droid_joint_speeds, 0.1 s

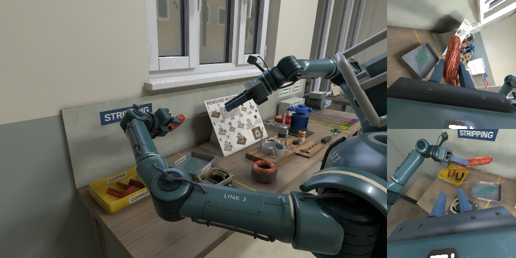R joints 137 27 -97 109 -88 51 54, 446 51 346, 63 54 -56, 65 -76 0, 28. L joints 89 34 -70 55 138 -65 166, 648 123 249, 24 -92 -32, -58 -40 71, 34. Torso joints 259. Base. Camera -12 642 521, 69 -65 -32, -69 -73 0

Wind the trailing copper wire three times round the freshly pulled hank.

[-0.13, -0.21, -0.11, -0.14, -0.21, -0.10, 0.14, 0.75, 0.00, 0.01, 0.00, 0.02, 0.00, 0.01, 0.01, 1.00, 0.000, 0.000, 0.000, 0.00]
